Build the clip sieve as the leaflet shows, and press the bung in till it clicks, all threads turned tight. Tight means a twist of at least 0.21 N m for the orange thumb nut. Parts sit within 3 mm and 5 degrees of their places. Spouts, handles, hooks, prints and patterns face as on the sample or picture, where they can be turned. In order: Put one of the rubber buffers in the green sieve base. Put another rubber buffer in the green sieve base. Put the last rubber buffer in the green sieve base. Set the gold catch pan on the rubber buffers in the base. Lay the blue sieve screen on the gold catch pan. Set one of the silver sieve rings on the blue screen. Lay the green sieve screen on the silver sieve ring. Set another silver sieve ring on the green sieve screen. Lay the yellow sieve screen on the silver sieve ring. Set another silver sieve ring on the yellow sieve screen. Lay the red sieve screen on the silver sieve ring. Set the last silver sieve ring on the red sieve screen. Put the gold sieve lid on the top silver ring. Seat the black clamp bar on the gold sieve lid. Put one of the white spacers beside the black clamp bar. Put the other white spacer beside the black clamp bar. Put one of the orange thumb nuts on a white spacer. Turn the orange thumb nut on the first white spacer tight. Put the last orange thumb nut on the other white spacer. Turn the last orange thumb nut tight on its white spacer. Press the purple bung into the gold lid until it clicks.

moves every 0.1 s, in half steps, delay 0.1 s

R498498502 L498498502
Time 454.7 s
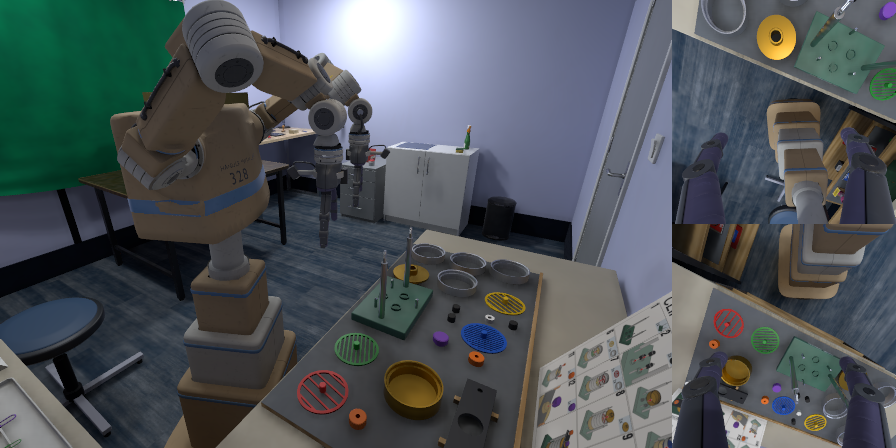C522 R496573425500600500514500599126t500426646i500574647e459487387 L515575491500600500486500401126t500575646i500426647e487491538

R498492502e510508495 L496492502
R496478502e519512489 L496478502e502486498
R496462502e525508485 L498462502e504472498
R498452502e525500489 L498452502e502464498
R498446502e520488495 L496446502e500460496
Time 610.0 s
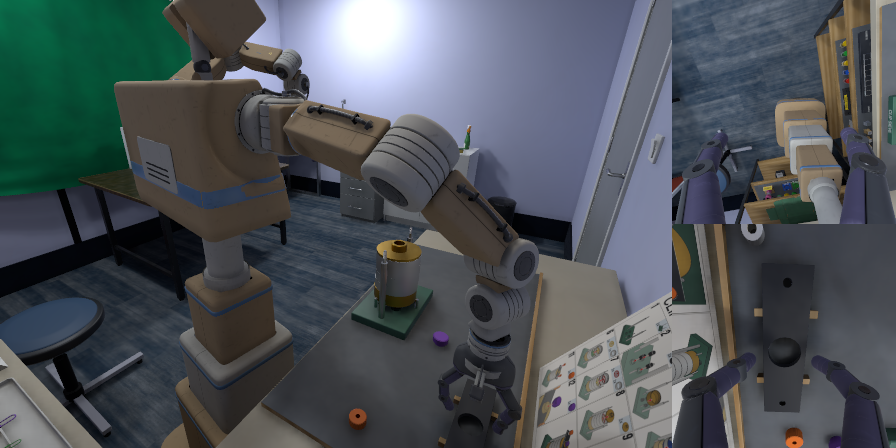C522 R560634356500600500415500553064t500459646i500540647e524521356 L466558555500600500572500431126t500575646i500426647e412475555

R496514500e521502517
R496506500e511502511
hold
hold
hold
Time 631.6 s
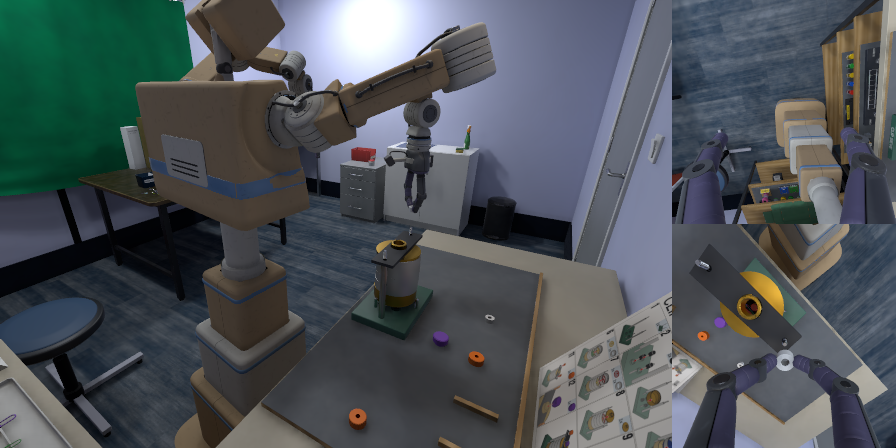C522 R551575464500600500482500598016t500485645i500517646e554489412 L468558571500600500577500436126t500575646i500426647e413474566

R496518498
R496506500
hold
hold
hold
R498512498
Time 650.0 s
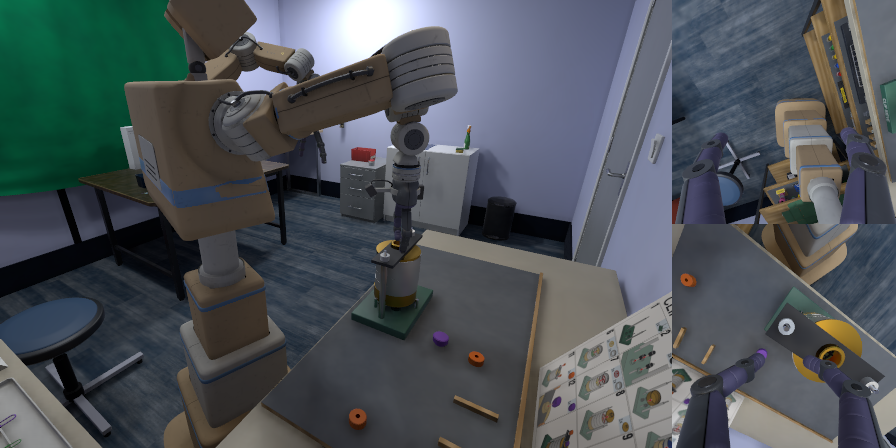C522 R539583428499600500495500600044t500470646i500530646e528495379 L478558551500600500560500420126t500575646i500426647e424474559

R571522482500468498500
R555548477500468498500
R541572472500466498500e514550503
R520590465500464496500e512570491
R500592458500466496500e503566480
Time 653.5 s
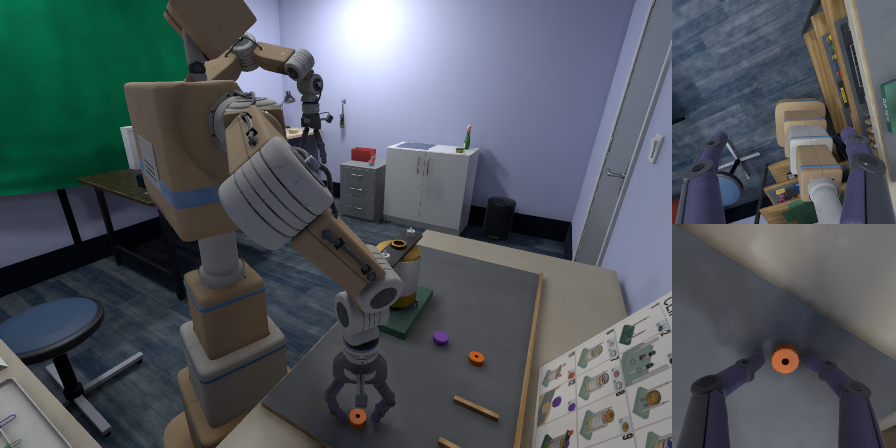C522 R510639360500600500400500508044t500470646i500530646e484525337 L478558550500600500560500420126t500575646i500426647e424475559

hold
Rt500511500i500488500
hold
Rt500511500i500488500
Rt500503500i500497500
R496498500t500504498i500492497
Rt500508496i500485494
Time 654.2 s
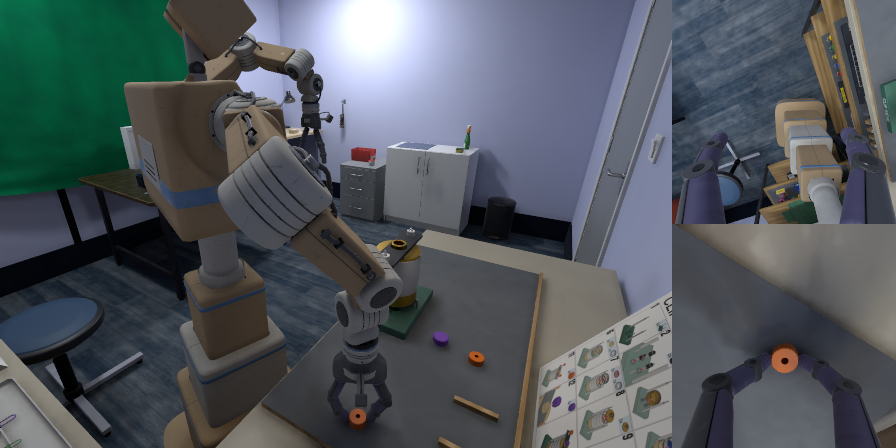C522 R510638360500600500400500508028t500478647i500523648e484525337 L478558551500600500560500420126t500575646i500426647e424475559

R498498500t500512496i500482493
Rt500512496
R500490504500496500500t500513496i500483494
R502476508500492500500
R509462516500486500500t500512496
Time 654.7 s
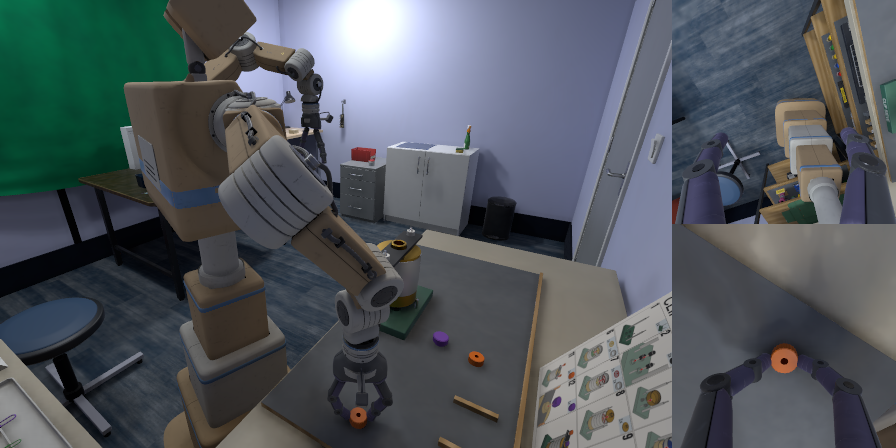C522 R510636361500600500400500505026t500479646i500521646e484524337 L478558550500600500560500420126t500575646i500426647e424475559

R515454525500478500500
R522450535500472500500
R528450541500466500500
R533454546500464500500
R535458552500462500500
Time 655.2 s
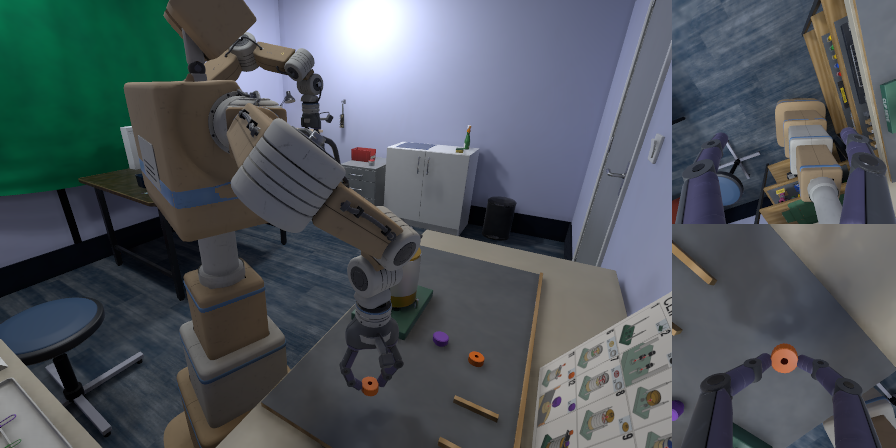C522 R516625369500600500402500481026t500479646i500521646e487521337 L478558551500600500560500420126t500575646i500426647e424475559

R535466554500464500500
R537472558500464500500
R539474564500462500500
R540480568500464500500
R540484568500464500500
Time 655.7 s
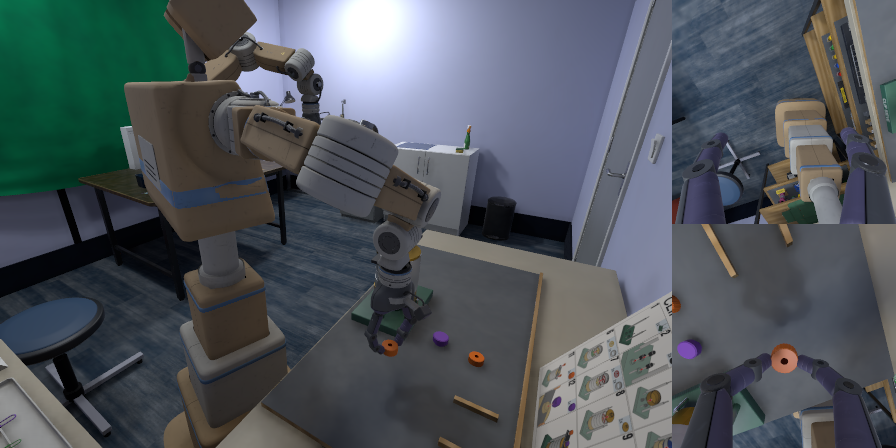C522 R527618385500600500414500448026t500479646i500521646e502520344 L478558551500600500560500420126t500575646i500426647e424474559

R542484570500464500500
R540482570500464500500
R538482568500464498500e559490561
R538478566500464498500e551484559
R535472562500464500500
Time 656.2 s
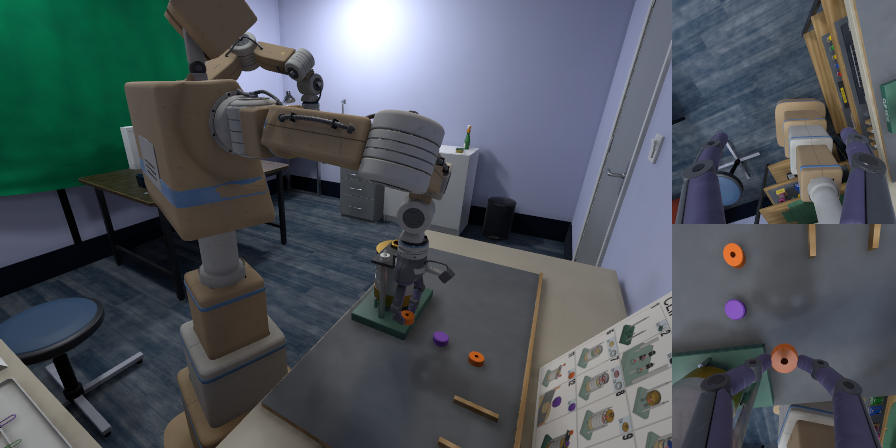C522 R540613406500600500440500420026t500479646i500521646e522518363 L478558551500600500560500420126t500575646i500426647e424474559

R533464556500464500500
R533454552500464498500
R531442546500462498500
R526428541500462500500e518462539
R522418533500464500500e512444535
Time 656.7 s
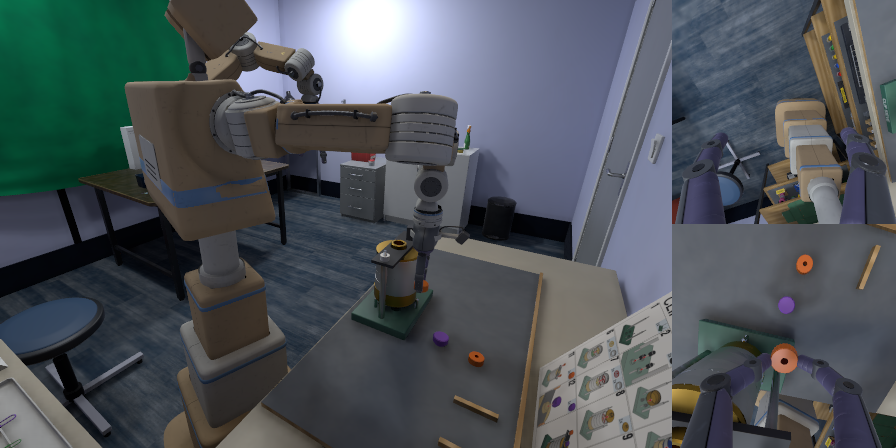C522 R549602418500600500468500405026t500479646i500521646e528514372 L478558551500600500560500420126t500575646i500426647e424474559

R515414527500464500500e506440530
R505414522500464500500e499440524
R493420516500464500500e495442522
R483434513500468500500e493452516
R472452509500472500500e493466510
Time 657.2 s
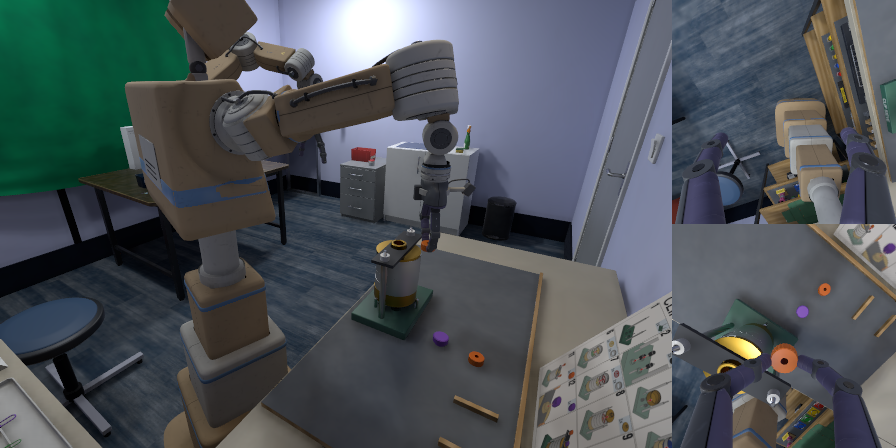C522 R551580425501600501502501400026t500479646i500521646e528498378 L478558551500600500560500420126t500575646i500426647e424474559

R460464510500472500500e490468505
R446474509498470500500e492474502
R434484509498468500500e494486500
R428494510500468502500e496494498
R430502508500472502500
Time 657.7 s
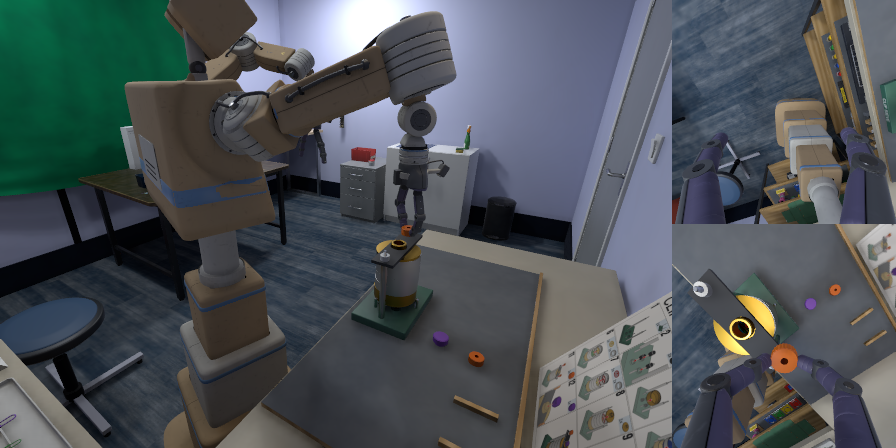C522 R539574427501600500530499405026t500479646i500521646e526491378 L478558551500600500560500420126t500575646i500426647e424474559

R440510505500478502500
R458514504500486502500
R480514503
R494510502
hold
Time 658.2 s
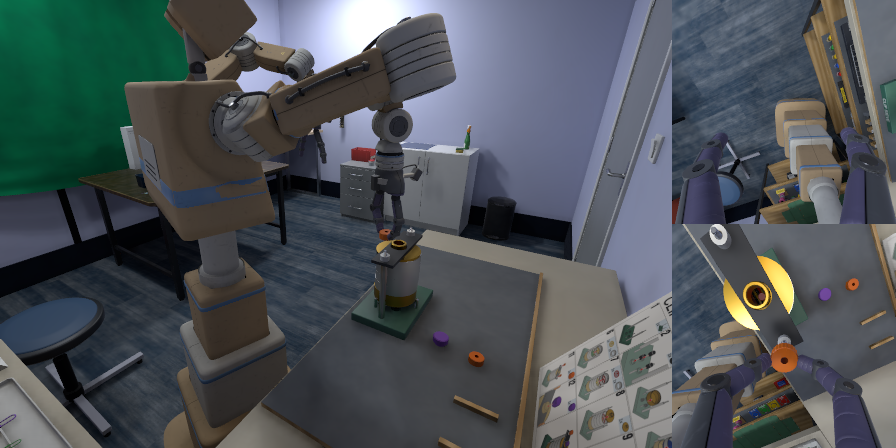C522 R528577428500600500543500410026t500479646i500521646e526491378 L478558551500600500560500420126t500575646i500426647e424474559

hold
hold
hold
R496508498
R494522498
R494530498500498500500
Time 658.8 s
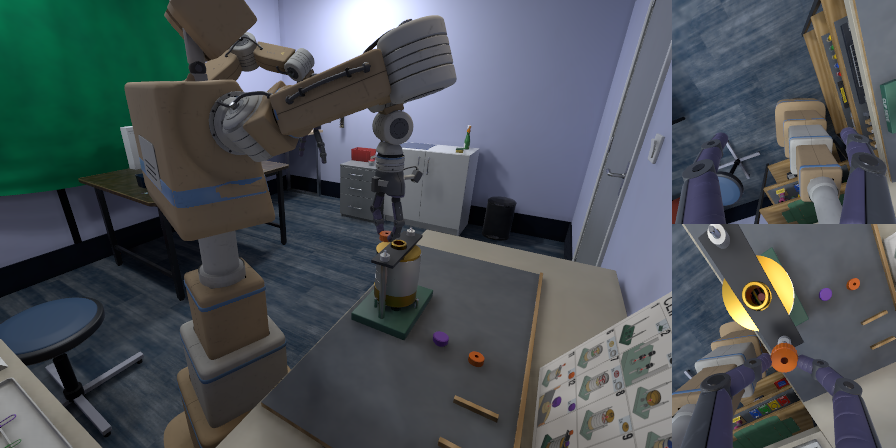C522 R528578428500600500543500410026t500479646i500521646e526492378 L478558551500600500560500420126t500575646i500426647e424474559

R496530500
R496524500
R496516500
R496506500
hold
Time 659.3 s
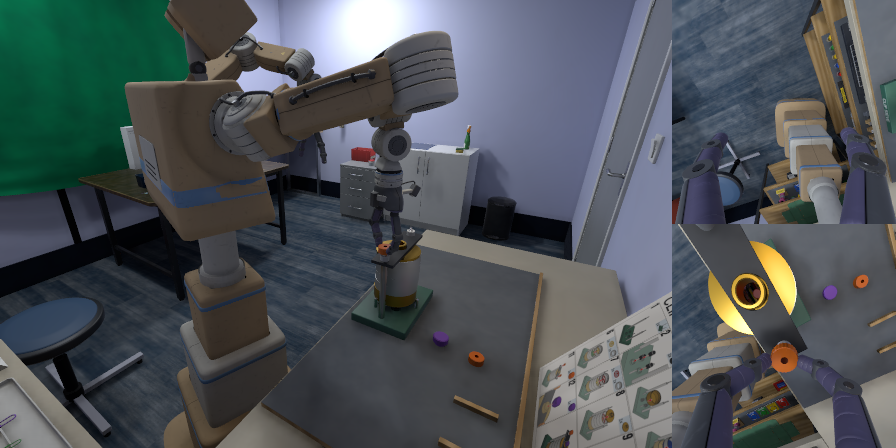C522 R528586428500600500544500410026t500479646i500521646e528496379 L478558551500600500560500420126t500575646i500426647e424474559

R496498500
hold
R496498500500504498500
R498498502500516498500
R500496502500534500500
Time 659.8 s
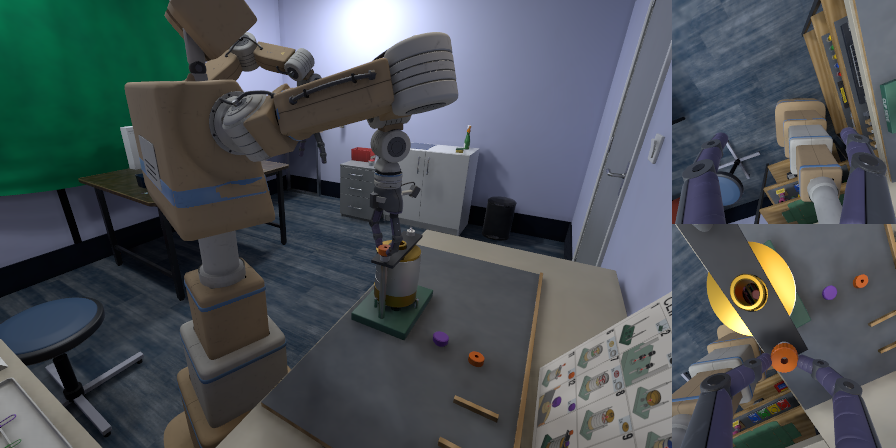C522 R528587428501600500539500408026t500479646i500521646e528496379 L478558551500600500560500420126t500575646i500426647e424474559

R500496502500566500500e502498504
R498498502502596500500
R498498502500610500500e502500504
R500496500500610500500
R498496500500610500500e500496504
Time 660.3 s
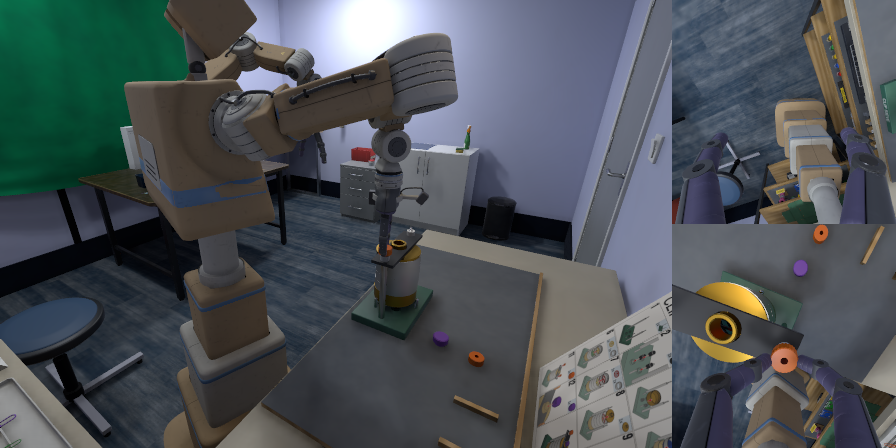C522 R528587429500600500467500406026t500479646i500521646e528497379 L478558551500600500560500420126t500575646i500426647e424474559

R498498500500612500500
R498498498500612500500
R498496498500612500500
R496496498500612500500e500498506
R496498498500612500500
